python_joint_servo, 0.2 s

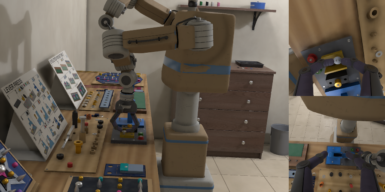R joints 118 1 -111 92 -69 58 90, 256 -81 280, -51 -2 -86, -1 100 -1, 47, tips 0 -32 146, 0 32 146. L joints 83 0 -117 104 -64 -15 -3, 272 74 31, 2 -3 -100, 97 -25 3, 15, tips 0 18 130, 0 -14 130. Torso joints 603. Base. Camera 237 1543 562, -3 -97 -24, -100 1 5
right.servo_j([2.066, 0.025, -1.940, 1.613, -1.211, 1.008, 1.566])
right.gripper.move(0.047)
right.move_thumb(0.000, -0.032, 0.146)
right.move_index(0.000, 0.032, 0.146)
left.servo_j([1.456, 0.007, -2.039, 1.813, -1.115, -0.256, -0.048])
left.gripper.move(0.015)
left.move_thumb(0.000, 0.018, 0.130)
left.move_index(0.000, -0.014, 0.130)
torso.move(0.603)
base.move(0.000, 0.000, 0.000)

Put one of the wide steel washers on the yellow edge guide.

right.gripper.move(0.048)
right.move_thumb(0.000, -0.033, 0.146)
right.move_index(0.000, 0.031, 0.147)
left.servo_j([1.443, 0.007, -2.048, 1.799, -1.106, -0.264, -0.062])
left.gripper.move(0.000)
left.move_thumb(0.000, 0.015, 0.128)
left.move_index(0.000, -0.010, 0.128)
